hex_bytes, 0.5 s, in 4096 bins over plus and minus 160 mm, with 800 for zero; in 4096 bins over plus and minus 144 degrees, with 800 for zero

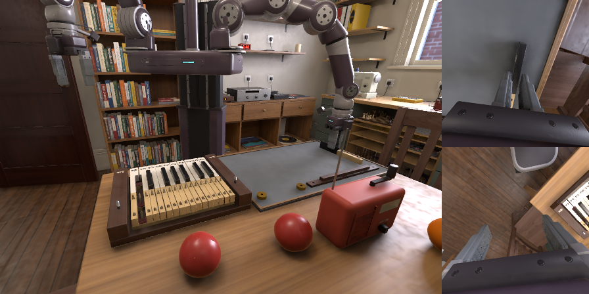R -447 45 662, 0 100 0, 96 0 -27, 94. L 475 300 799, 0 100 1, 92 0 38, 17. Base. Camera 341, 0 36 93, 100 -1 0

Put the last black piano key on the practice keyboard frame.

80080080080080080000080480271A800800800FF1800800800
